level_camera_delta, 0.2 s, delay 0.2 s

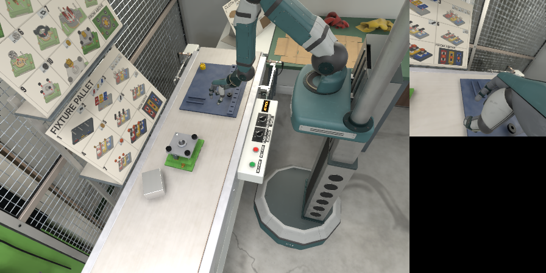R -65 948 941, -33 92 -22, -60 -2 80, 24, tips 15 20 124, 15 73 125, 6 44 74. Base. Camera 1077, -10 79 60, 99 12 0

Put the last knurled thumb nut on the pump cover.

R555514558494532510499t500500500i500500500m500500500 B500500500
